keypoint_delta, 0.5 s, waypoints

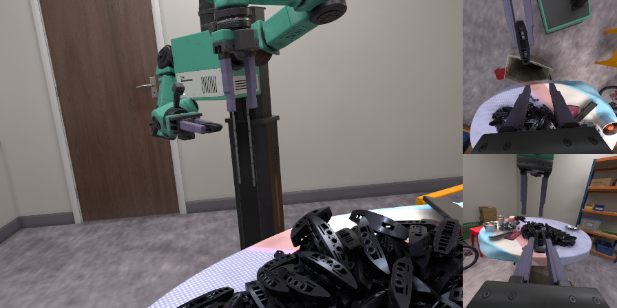R -61 107 784, 54 5 -84, -84 -1 -54, 23. L 15 56 714, 1 100 0, 84 -1 54, 38. Camera 296, -2 21 98, 100 10 0

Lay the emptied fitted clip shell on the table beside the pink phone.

R500500500481500488519500512 L439529547497499502497499502
